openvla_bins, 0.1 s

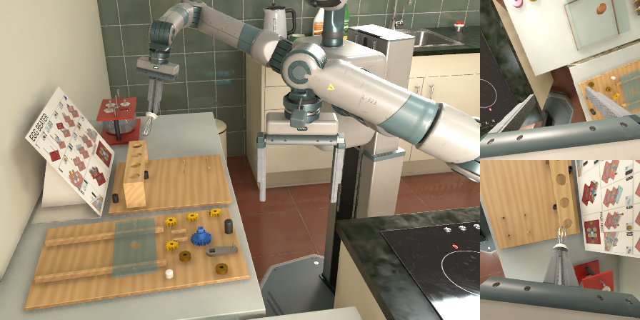R -293 -170 1558, -18 89 42, -97 -23 7, 7. L 115 68 918, 1 89 46, -100 -1 5, 128. Base. Camera 743, -1 -89 -46

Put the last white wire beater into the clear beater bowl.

120 117 135 142 126 124 0 128 128 128 128 128 128 255 128 128 128
